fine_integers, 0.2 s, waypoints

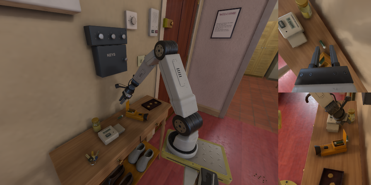R 562 -172 160, 51 33 -79, 71 -69 18, 26. Camera 148 397 586, 37 -81 -45, -91 -42 0
56160,-17243,15956,-26309,-12055,-9748,2594

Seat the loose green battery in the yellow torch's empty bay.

57246,-16469,14524,-25768,-14001,-8220,2594
